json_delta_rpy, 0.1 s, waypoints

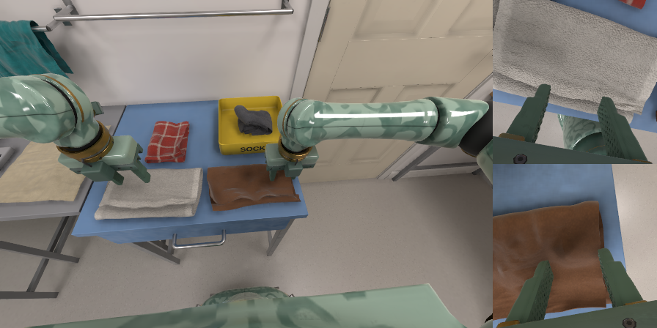R 432 -129 840, 7 1 -100, 0 -100 -1, 48. L 410 232 915, 8 -1 -100, 1 -100 1, 50. Base. Head -5 55. Camera 172 -6 1280, 57 -5 -82, -9 -100 0

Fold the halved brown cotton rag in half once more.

{"right": {"position": {"x": -0.2, "y": 0.5, "z": -1.2}}, "left": {"position": {"x": -0.1, "y": -0.2, "z": -0.4}, "rotation": {"roll": 0.5, "pitch": 0.0, "yaw": 0.5}}, "base": {"forward": -0.2, "left": -0.3, "turn_left": 0.0}}
